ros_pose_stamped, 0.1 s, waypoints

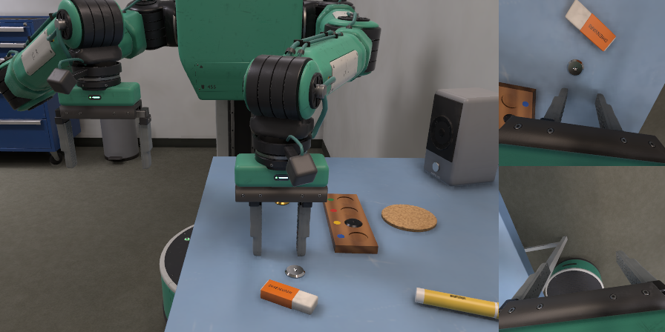R 666 -189 73, 0 0 -100, 0 -100 0, 110. L 817 78 12, 0 1 -100, 0 -100 -1, 46. Camera 1316 48 321, -93 -2 -37, -2 100 0
right_pose: {position: {x: 0.6662, y: -0.1892, z: 0.0730}, orientation: {x: -1.000, y: 0.000, z: 0.001, w: 0.000}}
right_gripper: {position: 0.1100}
left_pose: {position: {x: 0.8165, y: 0.0780, z: 0.0122}, orientation: {x: -1.000, y: 0.000, z: -0.001, w: 0.003}}
left_gripper: {position: 0.0463}

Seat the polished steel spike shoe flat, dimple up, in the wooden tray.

right_pose: {position: {x: 0.6667, y: -0.1891, z: 0.0722}, orientation: {x: -1.000, y: 0.000, z: 0.000, w: 0.000}}
left_pose: {position: {x: 0.8161, y: 0.0778, z: 0.0089}, orientation: {x: -1.000, y: 0.000, z: -0.002, w: 0.003}}
left_gripper: {position: 0.0465}
